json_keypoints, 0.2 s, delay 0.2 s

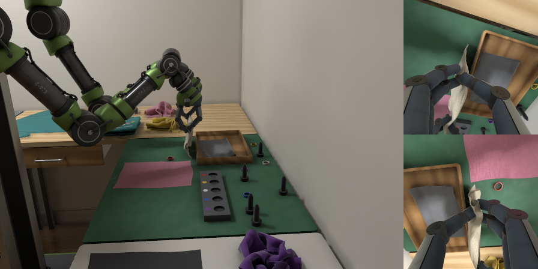R 595 45 119, 0 -1 -100, -100 1 0, 0, tips 0 2 142, 12 15 145, -12 13 146. L 603 191 130, 0 0 -100, 98 18 0, 0, tips 0 -10 139, 12 -24 145, -12 -22 145. Base. Camera 589 -1149 509, 4 94 -33, 100 -5 -2
{"right": {"points": [595.4, 45.4, 238.7, 605.1, 44.6, 118.7, 585.1, 44.7, 118.8], "thumb": [0.0, 1.9, 142.0], "index": [11.5, 15.2, 145.0], "middle": [-11.5, 13.4, 145.7]}, "left": {"points": [603.0, 191.3, 249.7, 612.6, 192.6, 129.7, 592.9, 189.1, 129.8], "thumb": [0.0, -9.9, 139.4], "index": [11.5, -24.2, 145.1], "middle": [-11.5, -21.7, 145.0]}, "base": [0.0, 0.0, 0.000]}

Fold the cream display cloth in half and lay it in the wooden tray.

{"right": {"points": [616.4, 45.1, 219.3, 626.3, 44.5, 99.3, 606.3, 44.6, 99.3], "thumb": [0.0, 7.8, 139.0], "index": [11.5, 11.4, 143.8], "middle": [-11.5, 5.4, 142.6]}, "left": {"points": [624.7, 191.4, 235.9, 634.2, 192.6, 115.9, 614.5, 189.2, 116.0], "thumb": [0.0, -10.8, 138.9], "index": [11.5, -23.8, 145.0], "middle": [-11.5, -19.0, 144.2]}, "base": [0.0, 0.1, 0.000]}
